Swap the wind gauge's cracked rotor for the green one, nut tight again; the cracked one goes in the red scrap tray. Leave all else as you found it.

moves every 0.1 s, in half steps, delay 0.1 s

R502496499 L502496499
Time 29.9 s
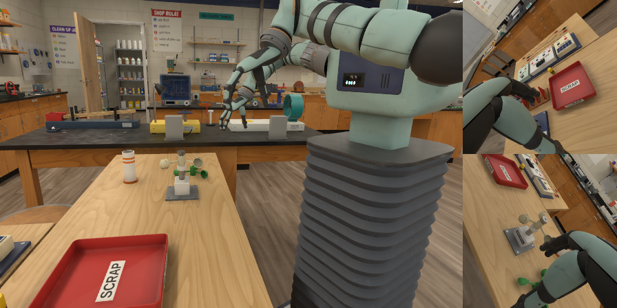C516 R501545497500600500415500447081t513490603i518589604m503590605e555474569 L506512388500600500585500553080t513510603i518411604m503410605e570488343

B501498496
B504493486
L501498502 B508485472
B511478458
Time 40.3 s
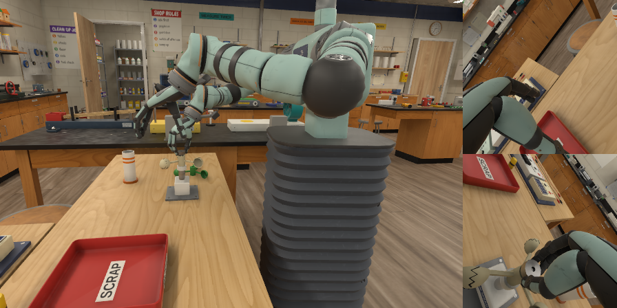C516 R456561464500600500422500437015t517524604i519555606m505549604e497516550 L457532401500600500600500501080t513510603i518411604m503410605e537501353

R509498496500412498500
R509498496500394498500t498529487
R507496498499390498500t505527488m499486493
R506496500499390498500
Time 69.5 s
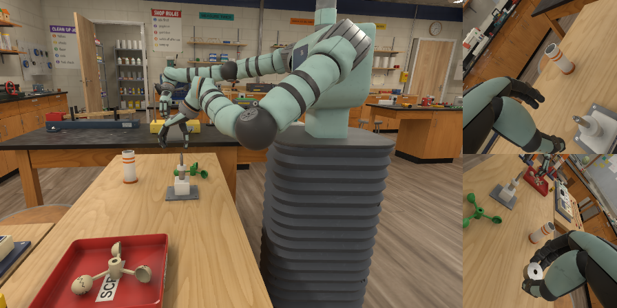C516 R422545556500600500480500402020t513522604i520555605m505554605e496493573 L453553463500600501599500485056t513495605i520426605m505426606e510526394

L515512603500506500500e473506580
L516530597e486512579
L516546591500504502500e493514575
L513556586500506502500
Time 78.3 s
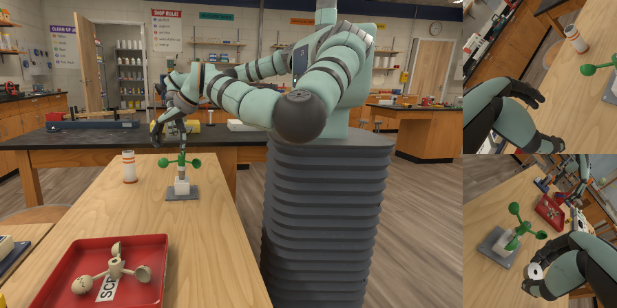C516 R447551488500600500500500400020t513522604i519555605m505554606e494501564 L457544418500600500597500477055t513495604i520427606m505427605e531512360

R537506404500492502500 L504476412
R536506408498492500500 L503480433
R534504418498492500500t500508498i500496499 L502486459
R526502441 L503492482
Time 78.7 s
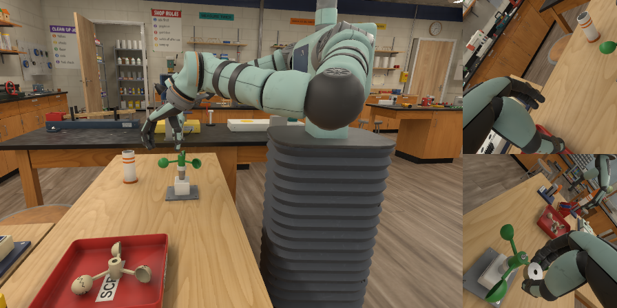C516 R454553468500600500507500400020t513522604i520555605m505554606e491503551 L457540403500600500597500477055t513495604i520427606m505427605e539505354

R518500461500498502500
R509498482
R503496497498498500500 L501496502
hold
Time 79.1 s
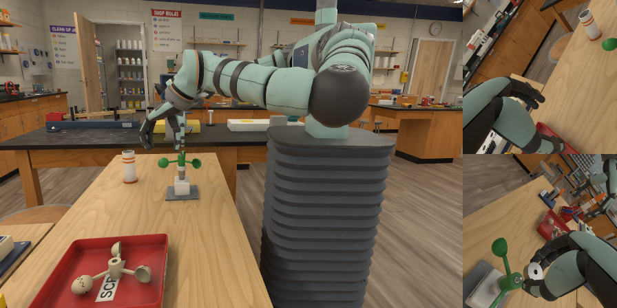C516 R456553462500600500508500400020t513522604i520555605m505554606e491503546 L457540402500600500597500477055t513495604i520427606m505427605e539505353

R503498503
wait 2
R501496504 L503496503
R500496506 L503496505
R500498506
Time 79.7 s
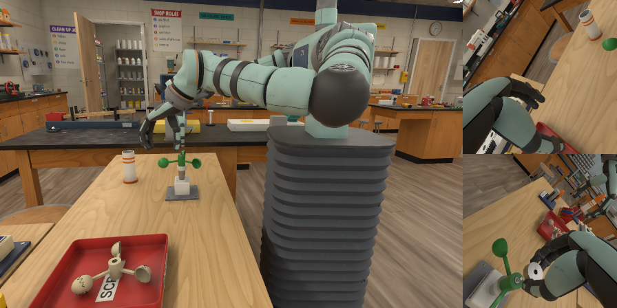C516 R456553462500600500508500400020t513522604i520555605m505554606e491503547 L457540402500600500597500477055t513495604i520427606m505427605e539505353

hold
hold
R504506501499500504500
R506516501498500508500
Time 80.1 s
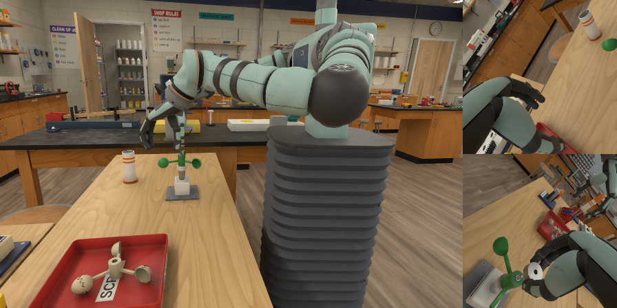C516 R456554463499600500508500400020t513522604i520555605m505554606e491504547 L457540402500600500597500477055t513495604i520427606m505427605e539505353

R505518503498500508500
R503516503
R503512503500500502500
R503508503
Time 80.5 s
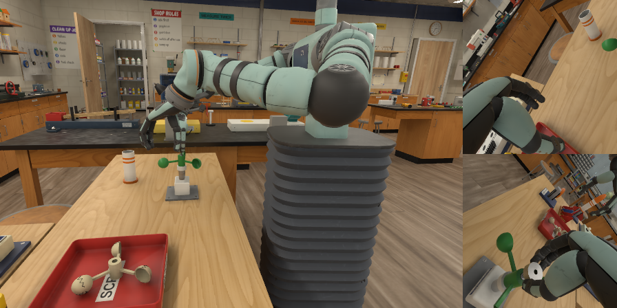C516 R456558463495600499508499400020t513522604i520555605m505554606e492507548 L457540403500600500597500477055t513495604i520427606m505427605e539505353

R501504502
hold
hold
R501498502500546500500
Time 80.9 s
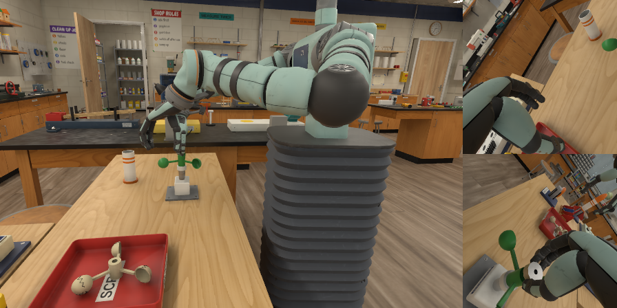C516 R456559463495600499508499400020t513522604i520555605m505554606e492507548 L457540402500600500597500477055t513495604i520427606m505427605e539505353

R501500502498590500500
R503500503494602500500m500496498
R503498503492602500500t501509498i499495499m500495498
R501498502492606500500t502510498m500494498 L501498502
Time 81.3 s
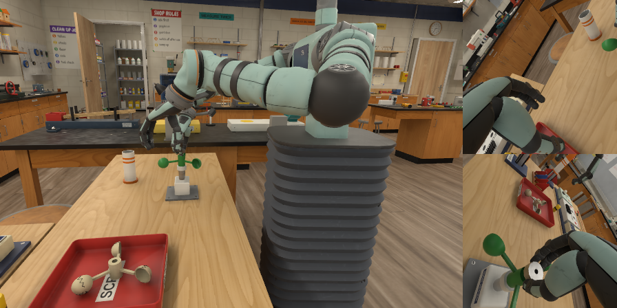C516 R457560463495600500448497414020t512523604i520555605m505555606e493507553 L457540403500600500597500477055t513495604i520427606m505427605e539505353

R502498500494610500500
R502498500494612500500
R502498500496608501500
R502496500498572501500
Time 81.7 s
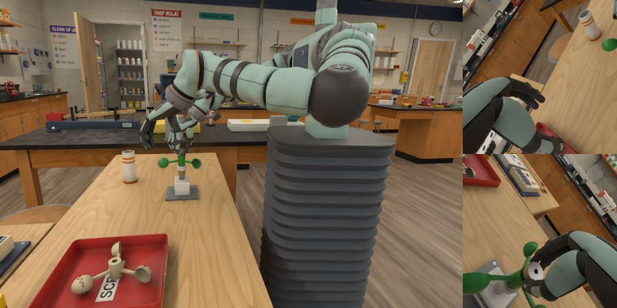C516 R456560463496600498402495480019t512522604i520555605m506554605e498519540 L457540403500600500597500477055t513495604i520427606m505427605e539505353

R502498500500528502500
R501498502
Rt504511498
Rt503509498i499496499m499495498
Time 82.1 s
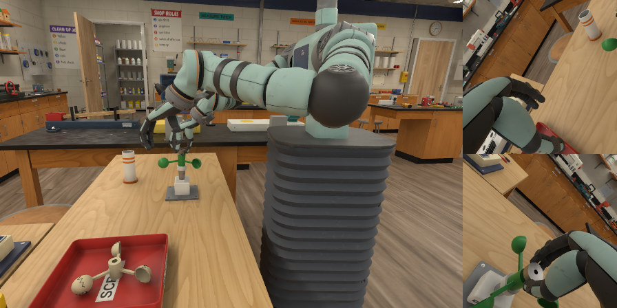C516 R456559463495600498400495503019t511522604i520554605m506554606e499521537 L457540403500600500597500477055t513495604i520427606m505427605e539505353

R500496500503494495500t501504499i500498499m500498499
R496496501504488491500t499500500i500501500m500501500
R494496500504486493500t499499500
R492496500501486496500t499499500i500502500m500503500
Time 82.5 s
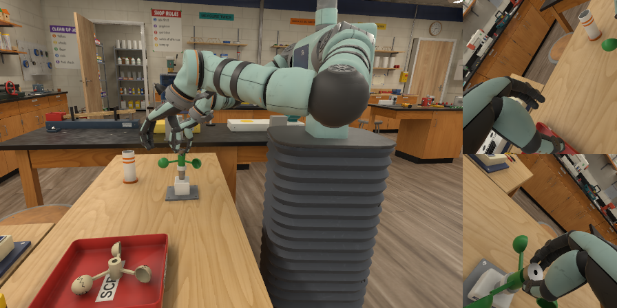C516 R456559463499600500400499496022t512520605i520554605m505554605e498519537 L457540403500600500597500477055t513495604i520427606m505427605e539505353

R491496502500484500500t500499499i500503500m500503500
R494496500500484500500t500499499i500505500m500506500
R492496490500486500500t501496499i500509500m500510500
R488498476500484500500t501497500
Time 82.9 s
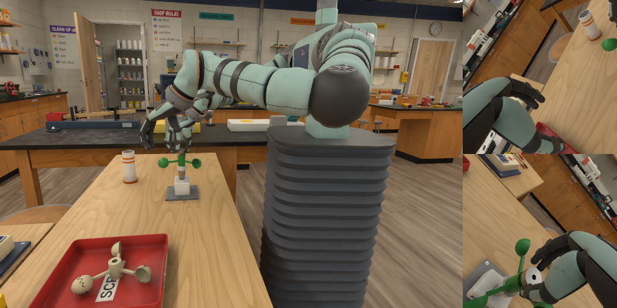C516 R454559462500600501401500485033t511513604i520559605m505559605e497517538 L457540403500600500597500477055t513495604i520427606m505427605e539505353

R479498476500484500500t502499500
R471496484500486502500
R468496502500484502500t501506500i500501501
R470498519498484500500t499508500
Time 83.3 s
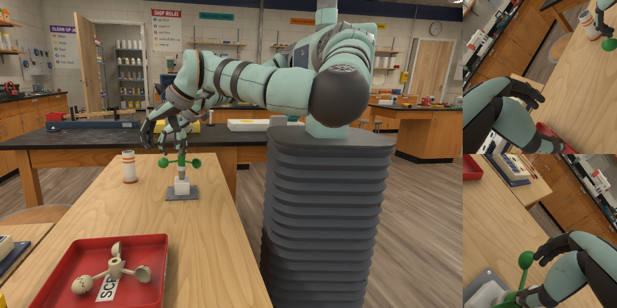C516 R449559457500600501404500474047t515505604i520565605m505566605e495514535 L457540402500600500597500477055t513495604i520427606m505427605e539505353

R481498532500484500500t495509500
R496498540500484500500
R518500534500484500500t489501500e500498541
R536500520500484500500t491496500
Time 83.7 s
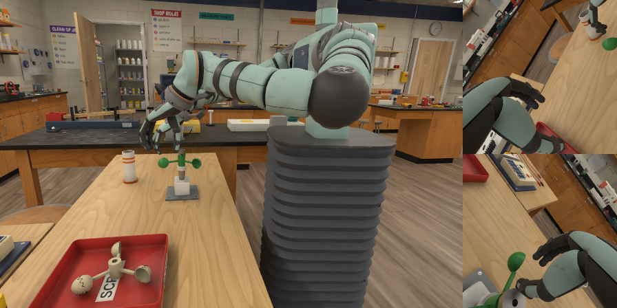C516 R446559462500600500407500463034t516519604i520566606m505566605e494513543 L457540402500600500597500477055t513495604i520427606m505427605e539505353

R543498501500484500500t494493501
R539496483500484500500t497492501
R524498471500484500500t500494501
R508498467500484500500t503497500
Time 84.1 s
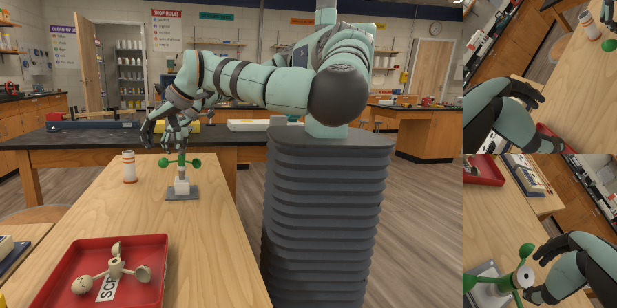C516 R454559461500600500412500452041t507512604i520566606m505566605e495514544 L457540403500600500597500477055t513495604i520427606m505427605e539505353

R491498469500484500500t505499500
R477496476500486500500t506503500
R470496490498486500500t505508500
R465496508498484500500t501511500
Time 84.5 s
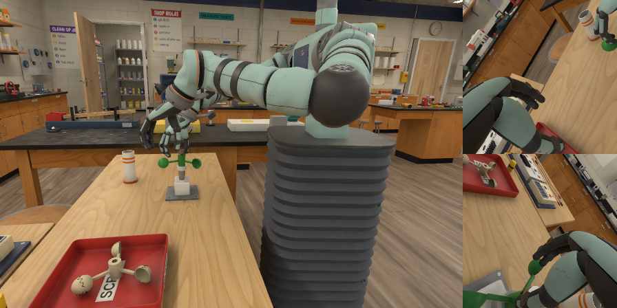C516 R452559455500600501419501442050t514503604i520566606m505566605e494512539 L457540403500600500597500477055t513495604i520427606m505427605e539505353

R473498524500484502500t497512500
R484498537501484502500t492510500
R505500538500484500500t490503500
R525500533500484500500t489497500
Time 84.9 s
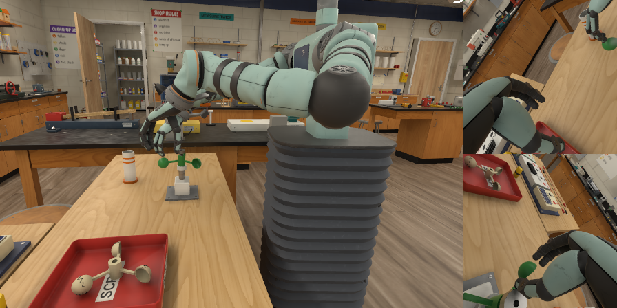C516 R447559458500600501426500433032t518521604i520566606m505566605e493510544 L457540402500600500597500477055t513495604i520427606m505427605e539505353

R539500518500484500500t492492500
R543500501500484500500t496488501
R535498484500484500500t500488501
R524498469500486500500t504491501
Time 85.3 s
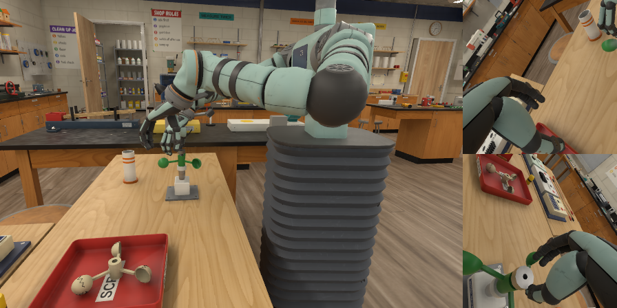C516 R454559461499600501435500424039t505514603i520565606m505566605e494511548 L457540403500600500597500477055t513495604i520427606m505427605e539505353

R507498465500486500500t507496501
R490498466500484500500t508501501
R474496479498484500500t507507501
R466498495498486500500t503511500
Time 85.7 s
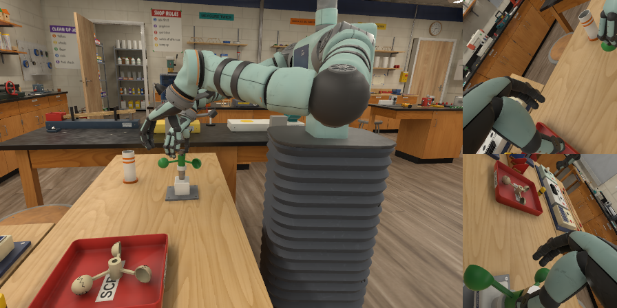C516 R455560454500600501444500417052t514501604i520566606m505566605e493510541 L457540403500600500597500477055t513495604i520427606m505427605e539505353

R468498512500486500500t498513500
R477498527500484500500t494512500
R492500537500484500500t490506500
R512500540500484500500t489499500
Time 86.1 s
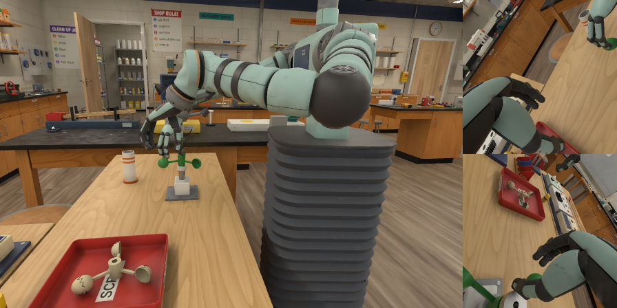C516 R450559455500600500453500411033t521520604i520566606m505566605e492509543 L457540402500600500597500477055t513495604i520427606m505427605e539505353

R529500532500484502500t488493501
R540500521500484500500t491485502
R534500511500488500500t497481503
Rt505482502
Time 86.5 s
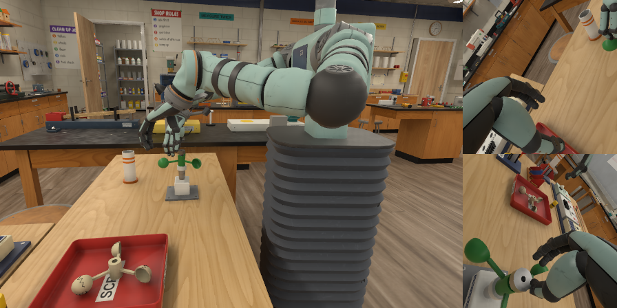C516 R454560460500600500464500407034t502520603i520565606m505566605e493510549 L457540403500600500597500477055t513495604i520427606m505427605e539505353

Rt508489501
Rt506499501
Rt505504501
Rt503506500
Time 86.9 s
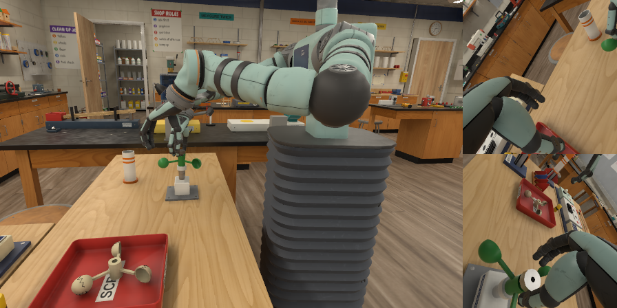C516 R456560460500600500465500406046t510508605i520566606m505566605e494510549 L457540402500600500597500477055t513495604i520427606m505427605e539505353

hold
R503496503
R509496496500498500500t501503500
R518496486500494500500
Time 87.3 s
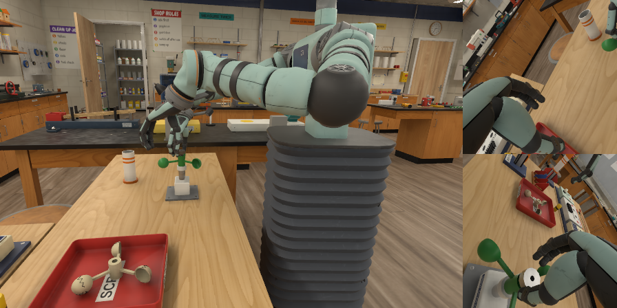C516 R456560460500600500465500406042t512511605i520566606m505566605e494510548 L457540403500600500597500477055t513495604i520427606m505427605e539505353

R519498474500488500500t501504500
R508498467500486500500
R492498467500488500500t500506500
R475498477500488500500t498507499
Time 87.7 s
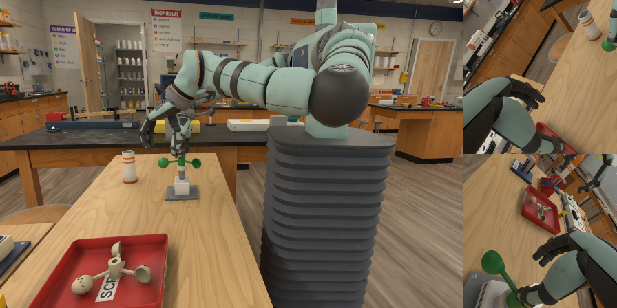C516 R458560454500600500473500404043t515510605i520566606m505566605e493510542 L457540403500600500597500477055t513495604i520427606m505427605e539505353

R467498492500486500500
R470498511500486500500t495503499
R481498526500486500500t497499500
R499496537500486502500t499497501
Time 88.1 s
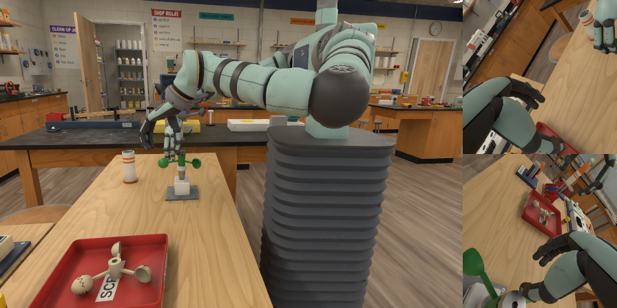C516 R452560453500600501483501401036t513517604i520566606m505566605e492509538 L457540402500600500597500477055t513495604i520427606m505427605e539505353

R517496537498488501500t500496501
R531496531500488500500
R537498516500486500500t503494501
R540498496500486498500t506496500
